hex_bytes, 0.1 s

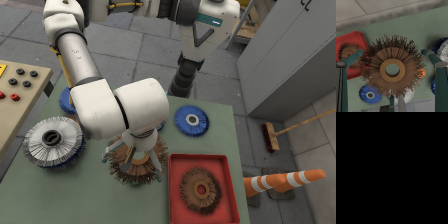R -1 539 167, 0 100 0, -69 0 73, 175, tips 0 -100 196, 88 51 196, -90 52 195. Base. Camera 782, 15 84 52, 99 -17 0

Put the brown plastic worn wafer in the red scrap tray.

7406D7815800800800000800800800800800800800800800800800800
